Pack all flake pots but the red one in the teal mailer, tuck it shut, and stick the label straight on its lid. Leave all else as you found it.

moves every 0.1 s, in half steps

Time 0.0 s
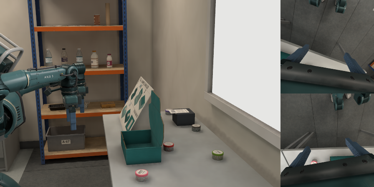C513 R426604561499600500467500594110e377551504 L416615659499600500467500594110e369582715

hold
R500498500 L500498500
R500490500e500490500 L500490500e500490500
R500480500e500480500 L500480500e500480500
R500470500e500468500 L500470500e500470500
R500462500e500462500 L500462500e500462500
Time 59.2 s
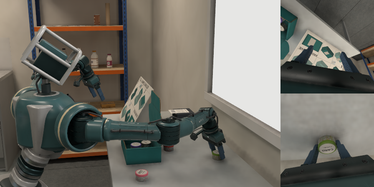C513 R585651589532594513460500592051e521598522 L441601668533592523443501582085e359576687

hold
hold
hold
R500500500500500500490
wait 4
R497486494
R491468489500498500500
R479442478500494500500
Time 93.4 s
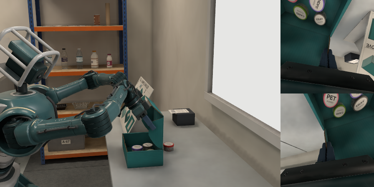C513 R511612572560580503494501600002e461580499 L503612622556581515475500597002e431578677

R484508502504498484500 L484508493502502483500
R480512501505498477500 L480512492502504477500
R476516499505498474500 L477514492503504473500
R475518501505498472500 L474516492505504472500
R475522501505498472500 L474518492505502472500
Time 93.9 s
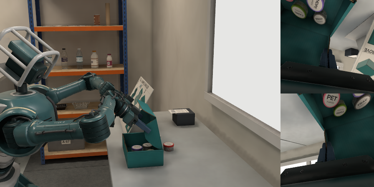C513 R505615572577564505494498600002e460583494 L497615621574565517476502597002e428580682

R476524499505496472500 L477520492505504474500
R479526499503496473500e500516492 L478522491505504474500e497512506
R480528501503498473500e503520497 L480524492505504474500
R480530501505498474500e503522503 L480526492505504474500
R480532501505498474500 L483526492505504474500
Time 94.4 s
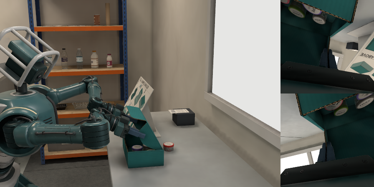C513 R500620571591542508493496600002e461588492 L492619621588543519476505597002e428585683

R483532501503498476500 L483526492505504477500e508518494
R486532500502498480500 L486526489504504481500e514478480
R487528502502498486500 L488522489502504486500e516440466
R490524502501498493500 L493516490501504493500e513426460
L497510494503504500500e505448474
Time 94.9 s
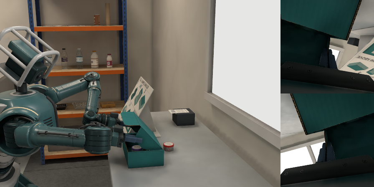C513 R497624570597521509492493599002e462594495 L489624620595523521477507597002e432579677

hold
R497512503497496506500
hold
hold
R496512504497498506524
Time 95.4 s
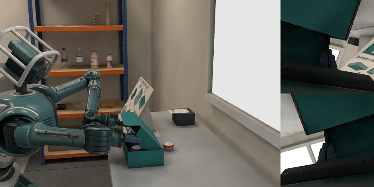C513 R497625570597521509492494599002e462594495 L489624620595523521477506597002e432576676

hold
R497510503 L500504494
R500502500500498503500
hold
hold
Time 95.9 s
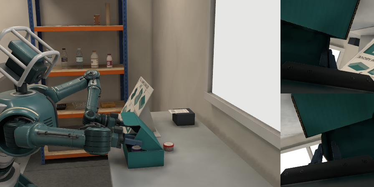C513 R497626571597523510491494599026e462594495 L489624620595524520478506597002e432576676

hold
R490500499500500503500
R477500495499500507500
R460500493496500513500
R449498487496500519500
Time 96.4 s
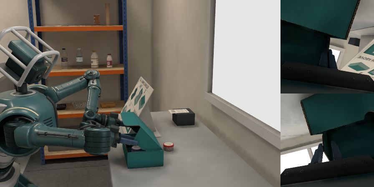C513 R491626570595530510491495599026e462594494 L489624619595524519479506598002e432576676

R454494482497496524500
R471492473497492527500e479478455
R489492465495488528500e467472433
R504490460494486530500e456476418
R517490461497486533500e451480421
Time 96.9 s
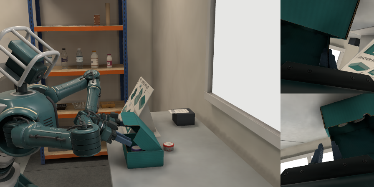C513 R486623561583554516483496598026e455589480 L489624619595524519479506598002e431576676

R523492470500486533500e454486435
R532492481504486534500e462490450
R539492487507488534500e474492470
R545492493508490532500
R547494497508490532500
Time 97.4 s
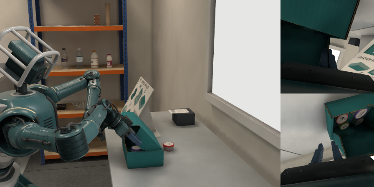C513 R496621557560575527475486596026e447586469 L489624619595524519479506598002e431576676

R545494499510490534500
R545494499510490534500
R545492499510490534500
R542494501510490534540
R534496510511490529540
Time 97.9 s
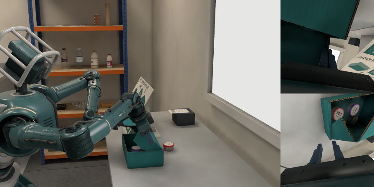C513 R508620557532587538474469591036e450587473 L489624619595524519479506598002e432576676

R523500519511492527540
R511504529511494524540
R504506539512496522540e521502533
R500510544512496519532
R499508545512496519500
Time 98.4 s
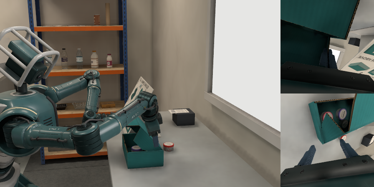C513 R510621567511587549477454586081e456588482 L489624619595524519479506598002e432576676

R497510544511498521500
R498508540510498518500
R498506531507498512500
R499504518506498508500
R499502510
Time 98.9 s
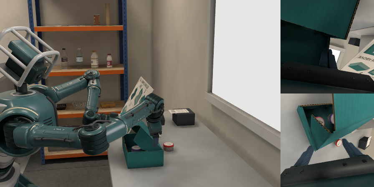C513 R509623575499584555482446582090e460591490 L489624619595524519479506598002e432576676

hold
R501500501500500500500
hold
R500500500
hold
R499506501
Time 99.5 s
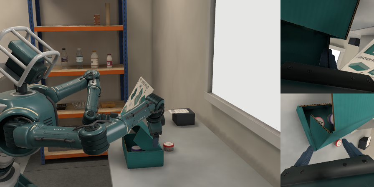C513 R509623575499583555482446582090e460591490 L489624619595524519479506598002e432576676

R496514504500502500500
R493524507
R493530510
R495530511
R495528511499500501500
